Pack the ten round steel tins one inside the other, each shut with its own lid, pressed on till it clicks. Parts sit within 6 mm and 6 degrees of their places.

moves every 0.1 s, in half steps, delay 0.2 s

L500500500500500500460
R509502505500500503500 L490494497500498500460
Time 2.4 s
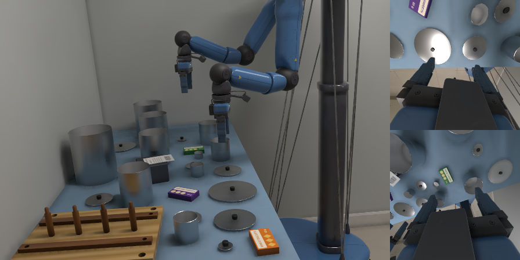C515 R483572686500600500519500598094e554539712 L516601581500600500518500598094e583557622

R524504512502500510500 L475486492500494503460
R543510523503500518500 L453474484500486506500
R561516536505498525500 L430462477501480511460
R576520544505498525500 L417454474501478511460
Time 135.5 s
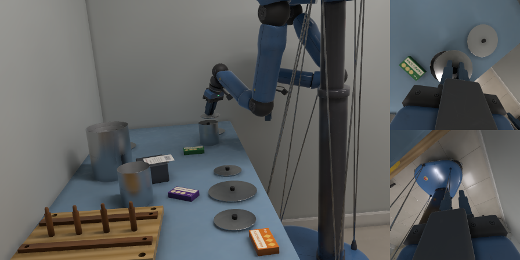C515 R579622716500600500529500596021e656569692 L505607709472591531574500567015e559582626

hold
hold
hold
hold
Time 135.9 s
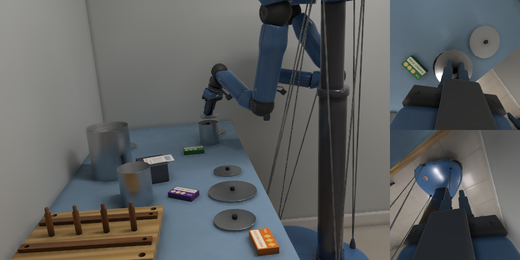C515 R580622715500600500529500596021e656569692 L505607708471591531574500568015e559582626

L497502497
L495502493
L495502490
L495502490
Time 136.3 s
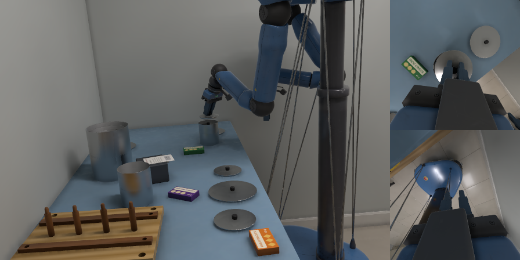C515 R580622716500600500529500596021e656569692 L504607708471591531574500567015e559582625

L494504492
L494506495
L497508497
L500510497
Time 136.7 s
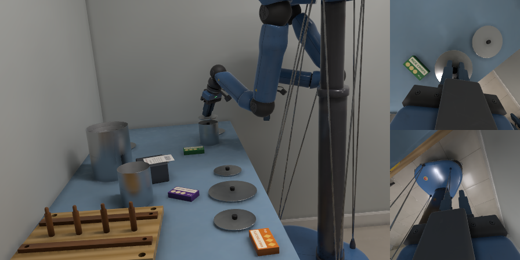C515 R580622716500600500529500596021e656569692 L503608706471591531574500568015e559583624

L501510498
L501510498
L500510500
L500510500
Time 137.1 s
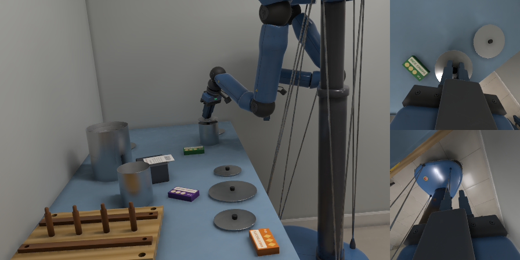C515 R580622716500600500529500596021e656569692 L503610706471591531574500568015e560583623

L500508500
L500510500
L500510500
L500510500
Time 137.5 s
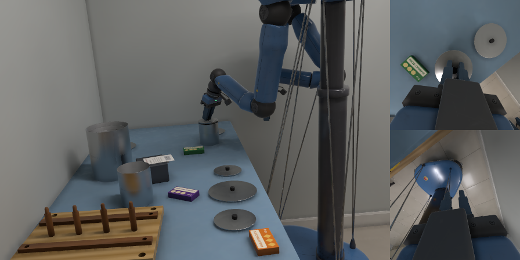C515 R580622716500600500529500596021e656569692 L503613706471591531574500568015e560583623

L500510500
L500514500
L501524498
L501534498
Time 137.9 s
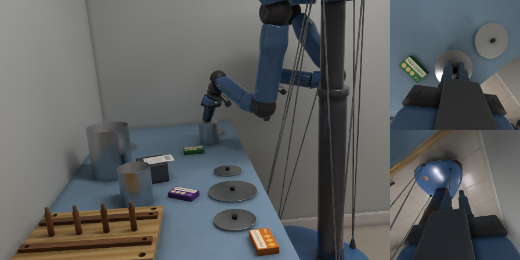C515 R580622716500600500529500596021e656569692 L503614706471590532574500568015e560583622

hold
L498534499
hold
hold
L500516500
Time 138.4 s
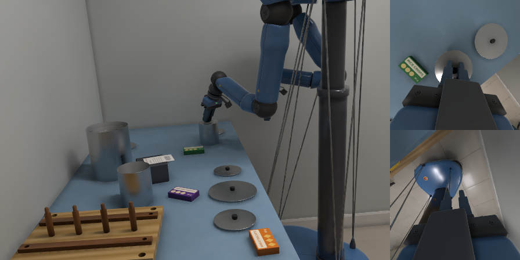C515 R580622715500600500529500596021e656569692 L503614706470590532574500568016e561583622

L500496497
L497470492497498497500
L490446484500496500500
L480440459502490501500
L469444432500484500500
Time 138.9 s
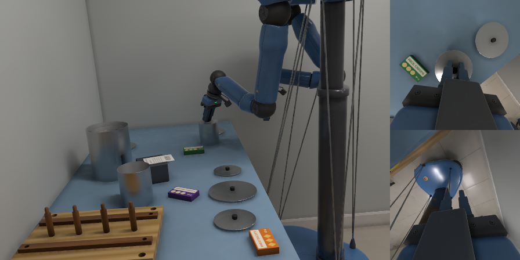C515 R579622716500600500529500596021e656569692 L502609704471591530573500569016e560583623

L460454414500482500500
L454466409502480501500
L453472407500478500500
L452472409499478502500
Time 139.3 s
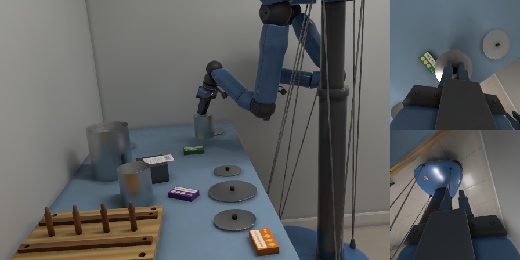C515 R580622716500600500529500596021e656569692 L495600690468591528565500576016e560584618

L454472409499478502500
L456472407500478500500
L456472407500478500500
L453472407499478502500
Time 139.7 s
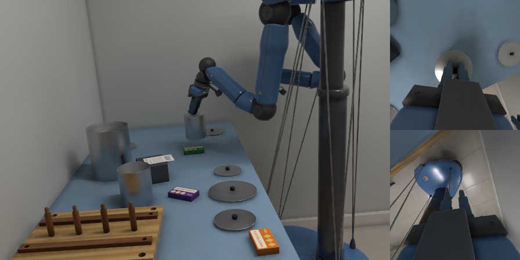C515 R580622716500600500529500596021e656569692 L485595670464591522551500586015e559584615

L452472409499478502500
L452472409502480501500
L453470407502480501500
L454470406499478502500
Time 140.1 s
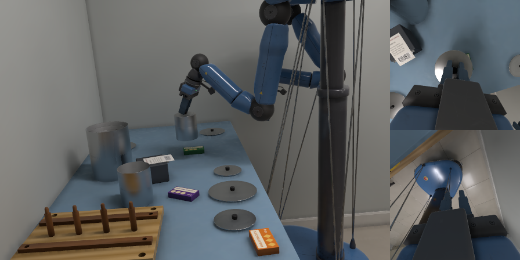C515 R580622716500600500529500596021e656569692 L474589649461591516537500593015e555584613

L454472409499478502500
L454474409500478500500
L456476407500478500500
L457478406499478502500
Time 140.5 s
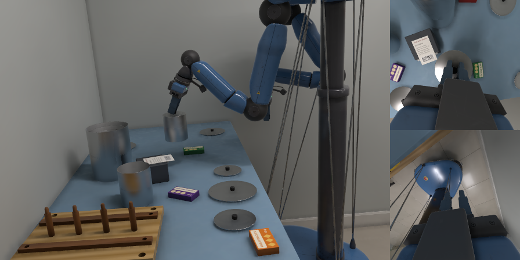C515 R580622716500600500529500596021e656569692 L464584629459591510522500598015e547582610

L460480405499478502500
L460480405500478500500
L461482404500478500500
L462486402499478502500
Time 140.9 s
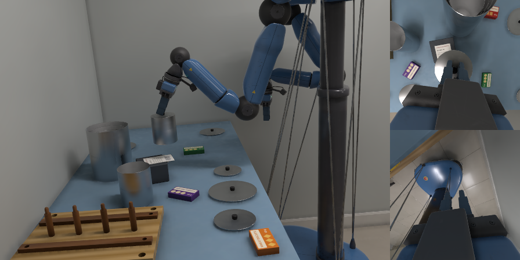C515 R580622716500600500529500596021e656569692 L453579605458591502504499600015e538579605

L462488402499478502500
L465488402500478500500
L468490405500480500500
L470494412499480502500
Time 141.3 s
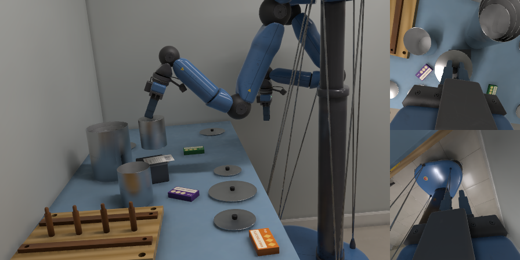C515 R580622716500600500529500596021e656569692 L445577586458591496489500599015e530575598

L477496431499484502500
L485496453500490500500
L493494478500494500500
hold
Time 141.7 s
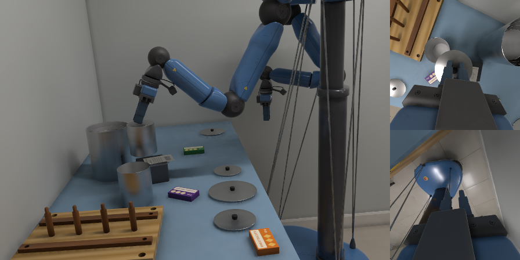C515 R579622716500600500529500596021e656569692 L439577567459591490476499597015e525572592

hold
hold
hold
hold
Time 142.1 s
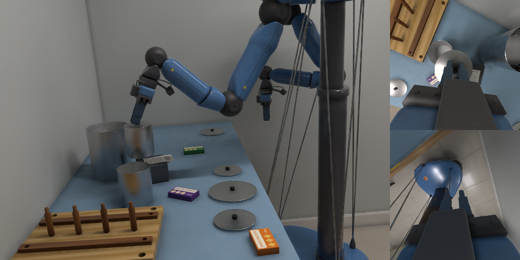C515 R580622716500600500529500596021e656569692 L439577567459591490474500597015e524571592

L503496500
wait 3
L496494483500496500500
L490494465500492500500
L486494451500490500500
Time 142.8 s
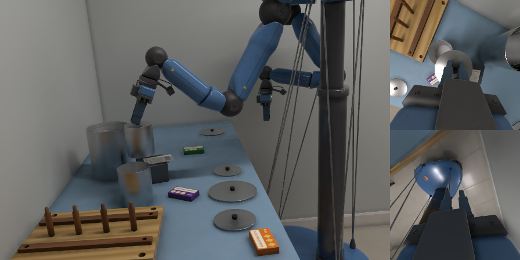C515 R580622716500600500529500596021e656569692 L438577566459591489473500596015e524571591

L486496449498488499500
L486496449499488502500
L488500456499490502500
L492512472500494500500
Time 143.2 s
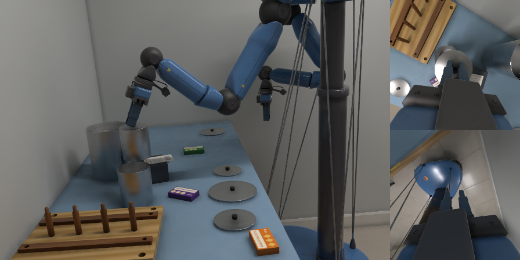C515 R579622716500600500529500596021e656569692 L435577554460591485465500594015e520568587

L498522487
L501526496500498500500
L502522501
L503522503
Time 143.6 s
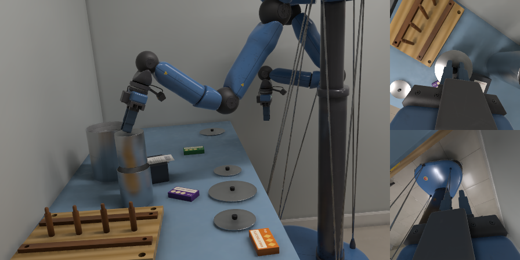C515 R580622716500600500529500596021e656569692 L434581550461591484463500593015e521568586

L502526501
L502540501
L502556501
L502566501
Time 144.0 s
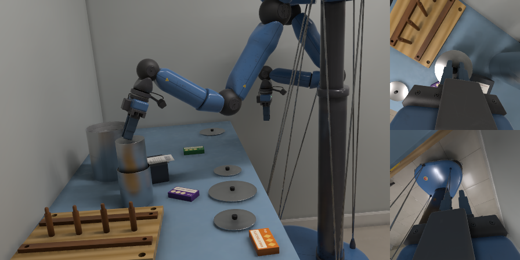C515 R580622716500600500529500596021e656569692 L434589550461591484462500593015e524570587

L503568500
L503562500
L502558501
L502542501
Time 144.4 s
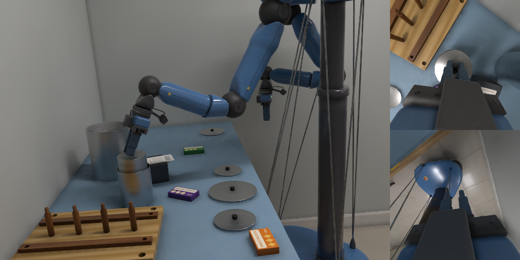C515 R579622716500600500529500596021e656569692 L434605550461591484462500593015e528573589

L503528503
L502518501
L502512501
hold
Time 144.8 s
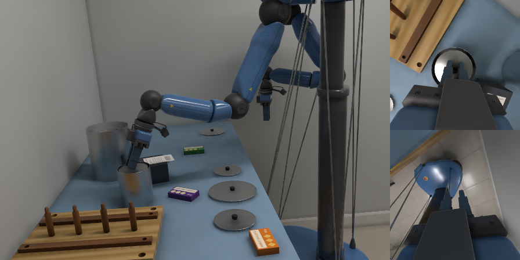C515 R579622716500600500529500596021e656569692 L434612550461591484462500593015e529574589

hold
hold
L500500500500500500510
hold
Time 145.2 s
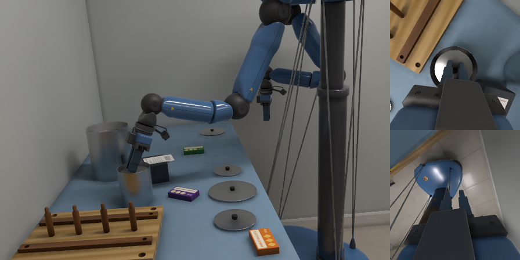C515 R580622716500600500529500596021e656569692 L434613550461591484462500593015e530574590

hold
hold
L500498500
L500484500
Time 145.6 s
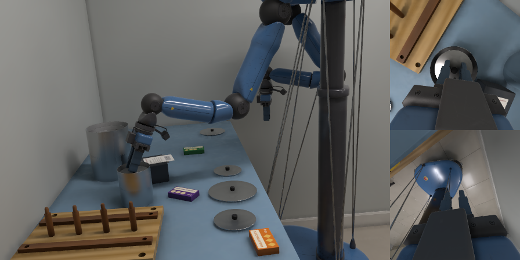C515 R580622716500600500529500596021e656569692 L434613550461590484462500593025e530574590

L502466501500500500506
L503464505
L507472514499498502500
L517482538498492506500
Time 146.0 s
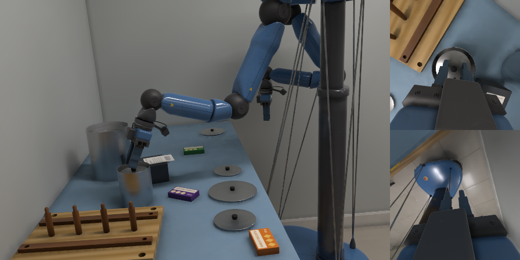C515 R580622716500600500529500596021e656569692 L434607551460590484462500592031e529574589

L528490563496486507500
L535494582494482510500
L540496592492478512500
L543498594494478510500
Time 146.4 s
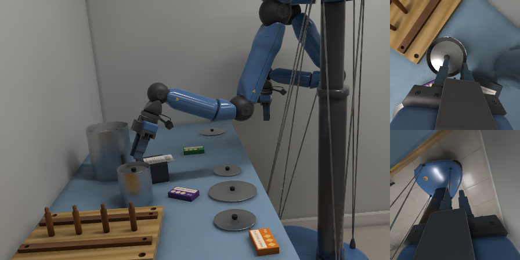C515 R580622716500600500529500596021e656569692 L440605566457587476452501587031e538579597

L546502591495480509500
L554510585495482509500
L563516580498482506500
L572522569499484502500
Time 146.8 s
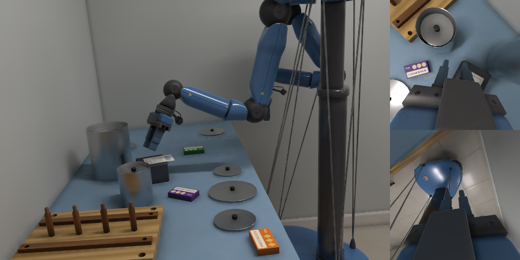C515 R580622716500600500529500596021e656569692 L452606586455582465439500579031e552583606

L580530560501486498500
L588536548503488497500
L595538536505492494500
L599538526506496492500
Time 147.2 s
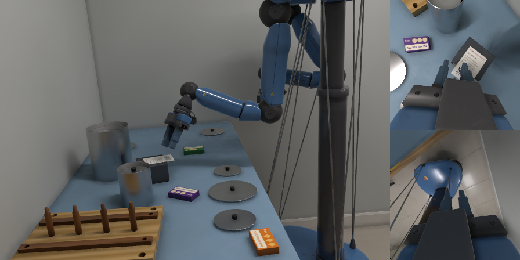C515 R580622716500600500529500596021e656569692 L468612597459583461431500573031e567585607

L599538519506498492500
L602536510508500494500
L603534506508502494500
L600534503506504492500
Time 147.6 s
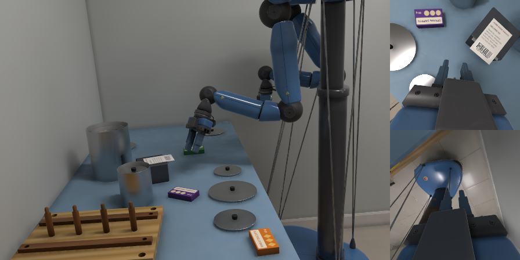C515 R580622716500600500529500596021e656569692 L490620602464586465430500571031e587583601

L594534501506504492500
L571530500505502494500
L547524500
L523512501501502498500
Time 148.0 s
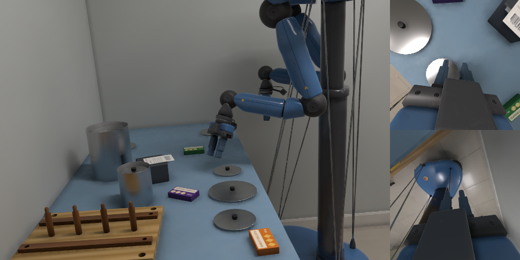C515 R580622716500600500529500596021e656569692 L511628602468590470432500573031e604578595

hold
L500500500
hold
hold
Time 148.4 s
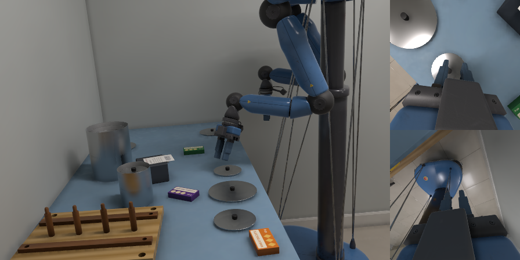C515 R580622716500600500529500596021e656569692 L513629602468590470432500574031e607576593

hold
L498500499
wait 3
L510510501501500498500
L520520501
